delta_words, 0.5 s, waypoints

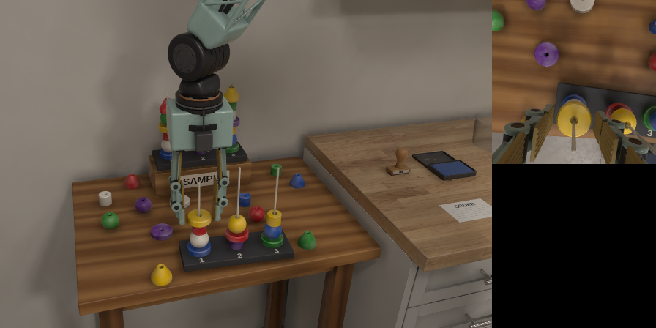R -73 592 884, 0 100 0, 97 0 25, 62. Base. Camera 720, 2 47 88, 100 -5 0

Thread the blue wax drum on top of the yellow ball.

R left 3 up 21 away 72 close 18 B500500500
